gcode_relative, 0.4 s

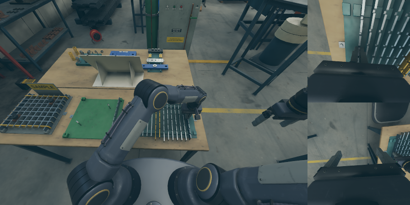R 294 -489 259, 0 0 -100, 0 100 0, 110. L 448 -210 36, 0 0 -100, 0 100 0, 5. Base. Camera 46 0 723, 60 2 -80, 3 -100 0

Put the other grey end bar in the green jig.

T2 G91 G1 X0.7 Y14.8 Z65.3 A0.0 B0.0 C0.0 S0.0
